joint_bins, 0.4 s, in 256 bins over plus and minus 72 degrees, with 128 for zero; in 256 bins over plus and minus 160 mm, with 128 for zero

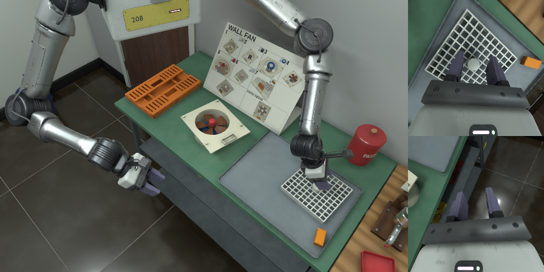R joints 14 40 -35 108 -123 47 -22, 485 -168 168, 45 62 -64, 81 -58 1, 38. L joints 70 31 -117 62 47 -54 -69, 637 365 82, 37 42 -83, 75 -66 0, 47. Torso joints 557. Base. Camera 959 -219 958, -58 25 -77, 40 92 0

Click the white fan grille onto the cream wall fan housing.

128 128 128 128 128 128 128 104 121 122 129 114 128 135 126 97 128 128 128 128
